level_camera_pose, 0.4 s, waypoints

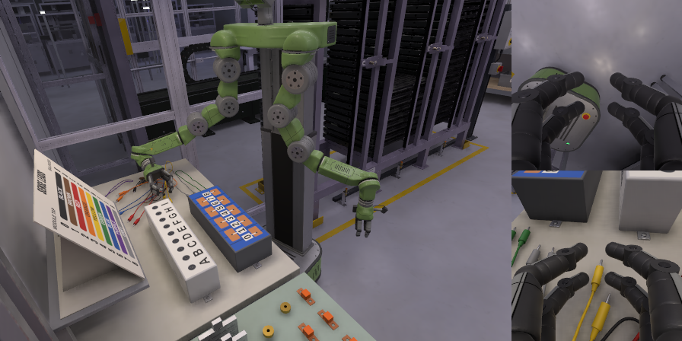R -442 708 1133, 60 42 -68, -75 0 -66, 18, tips 18 -16 147, 18 17 147, -18 16 146, -18 -17 147. L 420 919 1043, 0 100 0, -22 0 -98, 26, tips 18 21 147, 18 -21 147, -18 -21 147, -18 21 147. Base. Camera 1586, -3 49 87, 100 6 0
R390677533560542432425500434018t500500500i500500500m500500500r500500500 L605730511500600500478500402026t500500500i500500500m500500500r500500500 B500500500

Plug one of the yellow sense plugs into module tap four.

R390685533559542432425500434018 Lr500499500
